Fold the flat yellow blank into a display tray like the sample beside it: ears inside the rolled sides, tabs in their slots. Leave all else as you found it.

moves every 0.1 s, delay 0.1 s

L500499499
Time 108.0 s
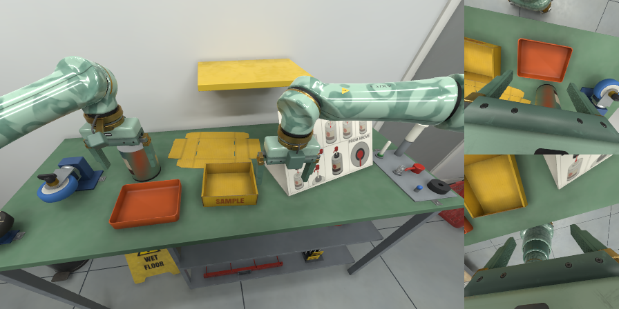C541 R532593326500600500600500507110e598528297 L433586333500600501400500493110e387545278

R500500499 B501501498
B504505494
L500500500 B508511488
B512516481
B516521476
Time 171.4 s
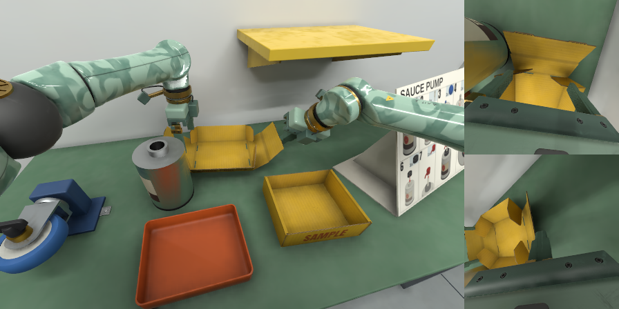C541 R537585360462580546591541505000e612540286 L466585359500600500503500600110e433529294

L504505501500500500483
L505507500
R499499500500500500510 L505507500499500500485
R496496499 L506510500499500500500
R492492499500500500508 L506510500500500500487
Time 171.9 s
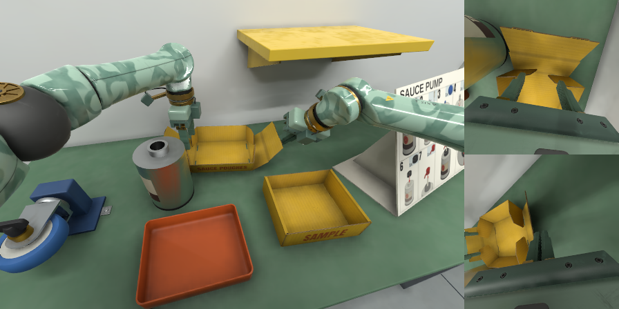C541 R537585360462580546591541505010e612540286 L468586360500600500504500600062e436530295

R489491499 L506513500
R489491500500500500510 L504512501500499500488
R488492500 L503513501
R486493500500500500510 L501510500500500500489
R485495500
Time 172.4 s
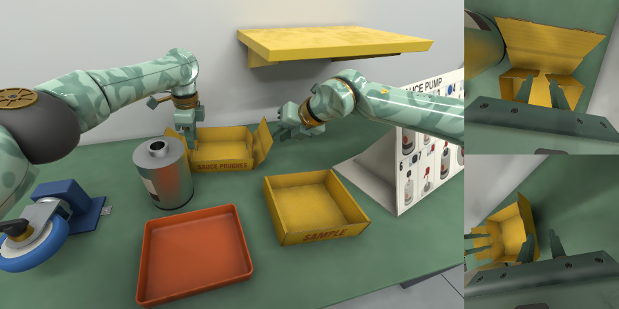C541 R532581359462580546591541505028e609538289 L470589360500600501504499600034e437532295

R486495500
R492497500
R497499500
hold
hold
L500506501499500500497
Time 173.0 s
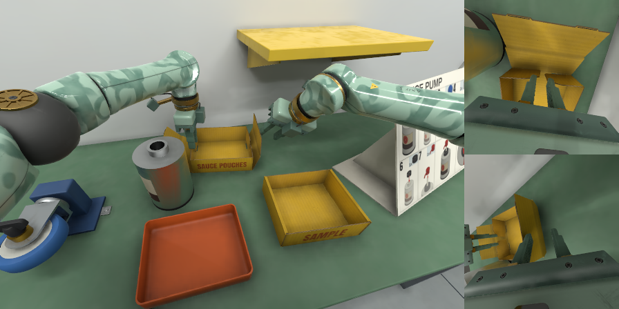C541 R527579359462580546591541505038e605537291 L470590360500600501504499600021e437532295

L500507501499500500492
L500508501
L499506501
hold
hold
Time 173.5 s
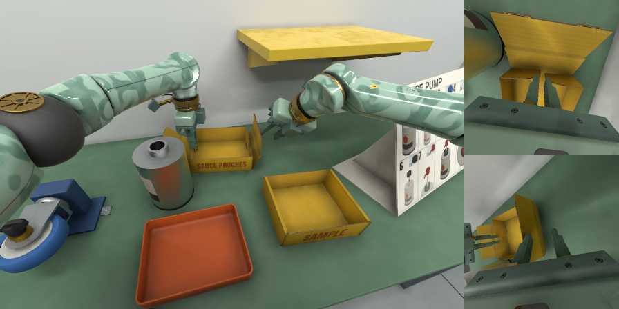C541 R527578359462580546591541505038e605537291 L470591360500600500504500600012e438533295

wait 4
R499500501
hold
hold
hold
R485502501500500500518
R472504501500500500520
R472507500
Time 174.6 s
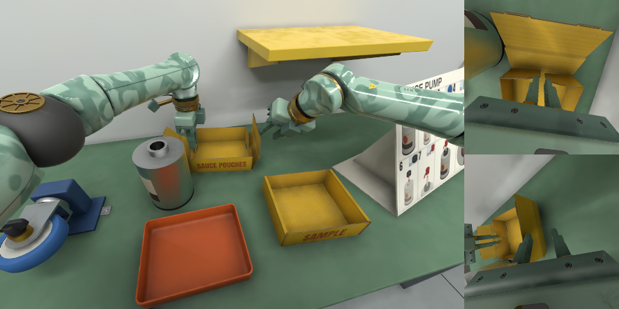C541 R524579359461580546591541505040e603537292 L470591360499600500504500600012e438533296

R479509499
R485511500 L500505501
R488512500
R487513499
R486514499500500500503
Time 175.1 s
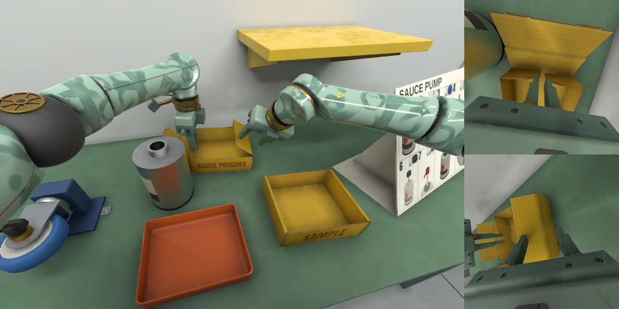C541 R513584359462580546591541505058e596539296 L470591360499600500504500600012e438533295

R490515500500500498500
R497516500500500495495
R501515501501500490500
R503513501501500485488
R504510501501500482500
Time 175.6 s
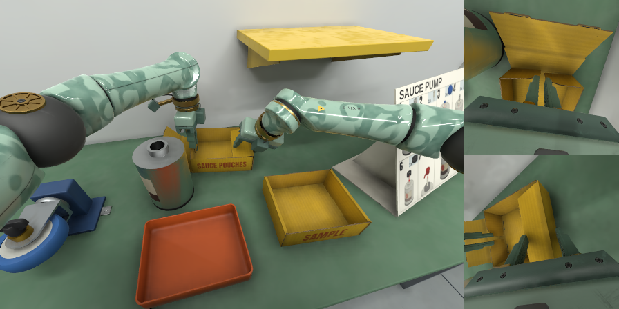C541 R510591359468582547594534505056e591540299 L470591360499600500504500600012e438533295

R504509501501500483490
R501509501500500486500
R498509500500500489492
R499509500501500491500
R501510500500500493490
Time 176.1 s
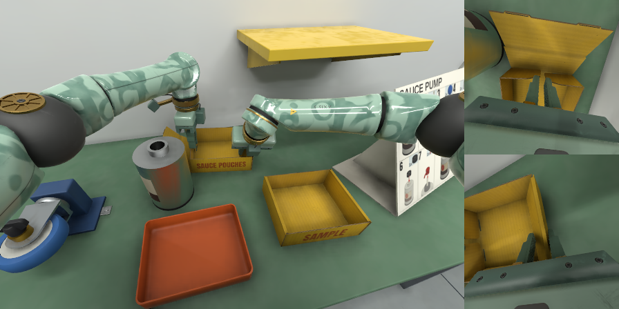C541 R511596359492587548600506506027e580535302 L470591360499600500504500600012e438533295

R503507501500500496492
R504504501499500499491
R506502501499500500491
R505501501500500500493 L500505501500499500500
R504500501500500500495
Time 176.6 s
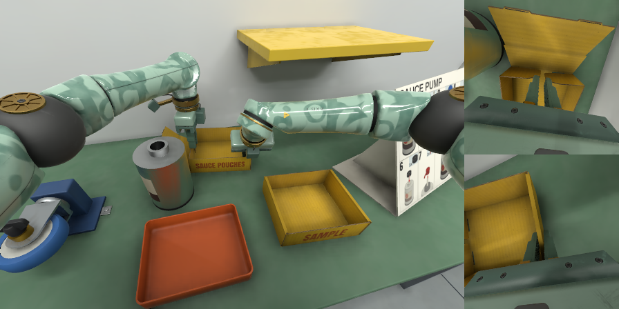C541 R512598359497587548600500506011e578534303 L470591361500600500504500600012e438533295

R504500501500500500491
R502500500
hold
hold
R500501500 L499501500502507499488
R499503500 L498496500504514497500
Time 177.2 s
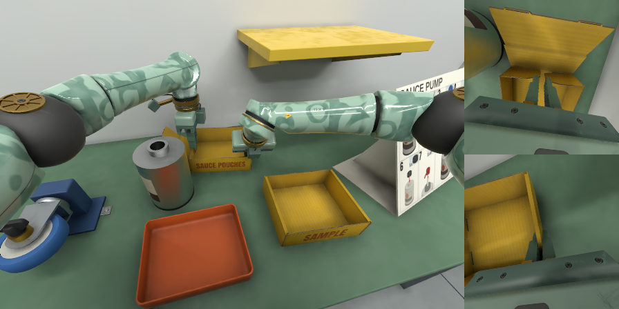C541 R513598359497587549600500506006e579534303 L470591361500600500504500600012e438533295

L497489499505517496500
L496481499505517496500
L493479499505517497500
L489479500505517497500
L483482500504517497500e476492493
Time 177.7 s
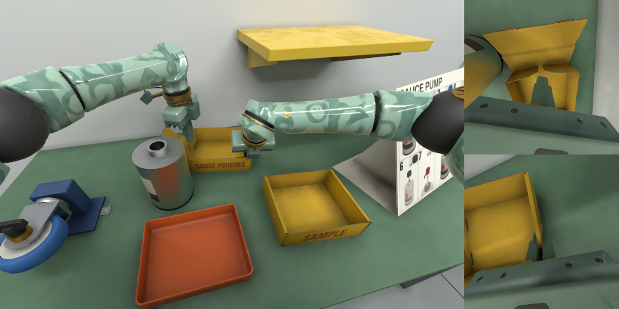C541 R513598359497587549600500506006e578534303 L468584360507599508533490594000e427530294

L478486499504518497500
L476488499505518496500
L475490499505517496500
L474493499504517497500
L474496499504517497500
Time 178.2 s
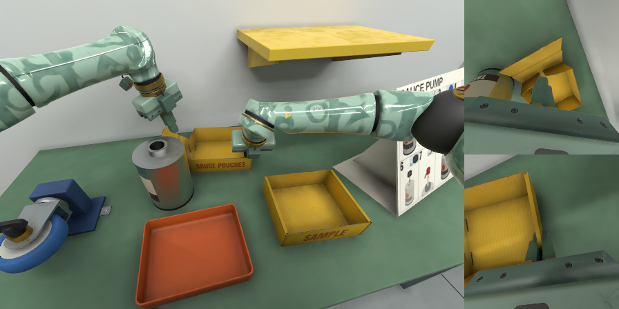C541 R513598359497587549600500506006e578534302 L457576360516598514560479577000e412528289

L474499499505517497500
L473502499505517497500
L475507498504517496500
L478511498504517496500
L487518499505517497500
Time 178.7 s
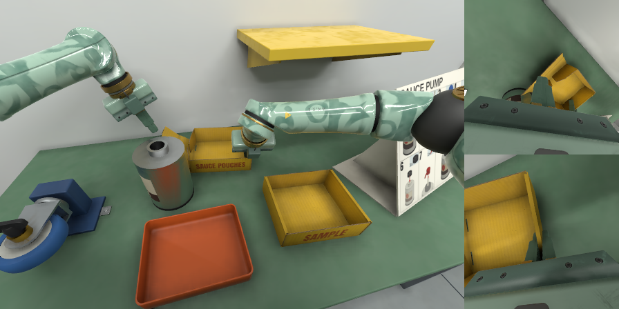C541 R513598359497587549600500506006e578534302 L442576359527595515580469552000e400534284

L498522500505517497500e495515497
L508520501505517497500
L513515502505517497500
L514511502505517497500
L514505501505516497518
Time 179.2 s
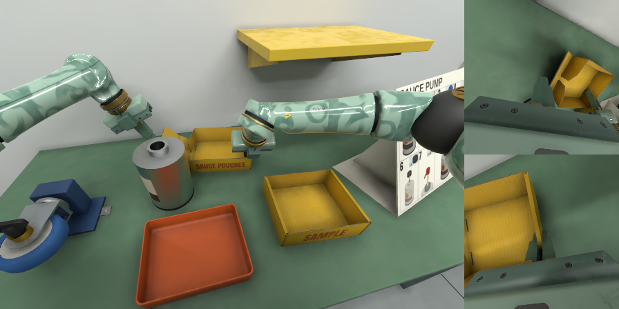C541 R513598359497587549600500506006e578534303 L442586360537592513590461521000e398542284

L518492501503510498500
L521481501501503499538
L525480502
L528486502500500500518
L531494502
